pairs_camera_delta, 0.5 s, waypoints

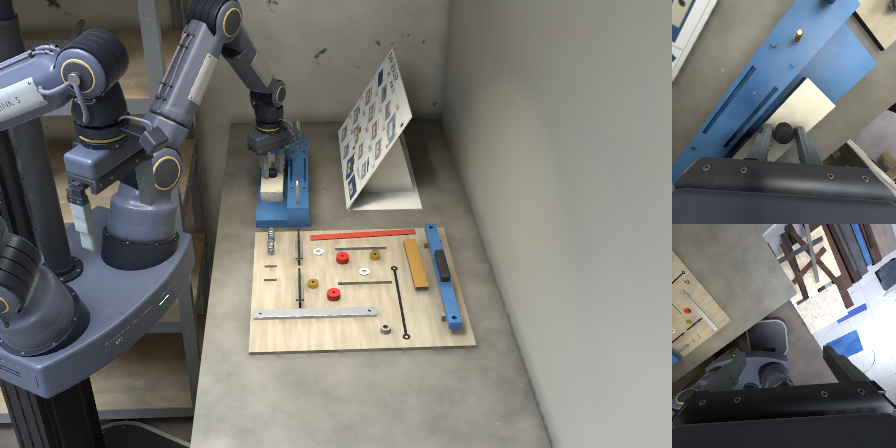R -294 -9 1106, -1 83 56, -45 50 -74, 110. L -164 -137 2094, 0 82 57, -77 36 -52, 33. Base. Camera 1138, 0 -83 -56

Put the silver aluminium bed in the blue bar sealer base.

R: position x=+0 y=+0 z=+0 rotation rx=+0.0 ry=+0.0 rz=-0.1 | L: position x=+4 y=-10 z=-50 rotation rx=+0.0 ry=-2.0 rz=-1.3 | base forward=+0 left=+0 turn_left=+0.0
